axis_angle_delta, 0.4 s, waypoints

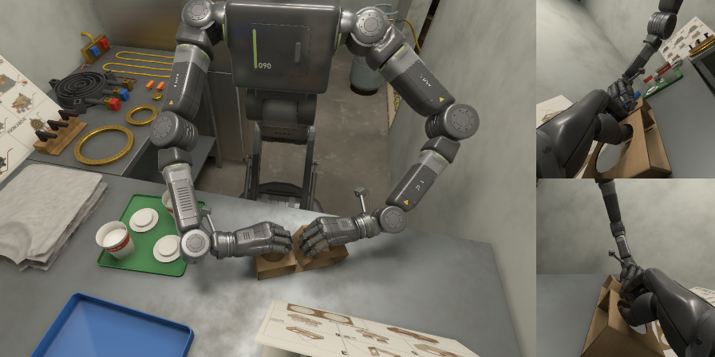R 471 57 56, -21 61 -77, -28 71 64, 16, tips 16 32 125, 21 62 125, 4 63 126, -13 63 122, -28 65 109. L 457 119 49, 25 -67 -70, -24 66 -71, 0, tips 15 -40 123, 19 -52 125, 4 -52 125, -13 -53 122, -29 -55 109. Base. Camera 851 85 763, -64 -10 -76, -15 99 0

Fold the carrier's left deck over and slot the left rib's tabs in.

right position: -0.1 0.0 -1.0; rotation: -0.95 0.21 -0.23 2.4; gripper: 0.1; thumb: 0.0 0.0 0.0; index: 0.1 0.0 0.0; middle: 0.0 -1.5 -0.3; ring: 0.0 0.1 0.0; little: 0.0 0.0 0.0
left position: -0.4 1.2 1.8; rotation: 0.50 0.87 0.06 0.7; thumb: 0.5 -3.0 -1.5; index: 0.1 1.8 -0.9; middle: 0.0 1.0 -0.6; ring: 0.2 0.6 -0.3; little: 0.1 0.2 -0.1
base: -0.1 -0.1 0.0
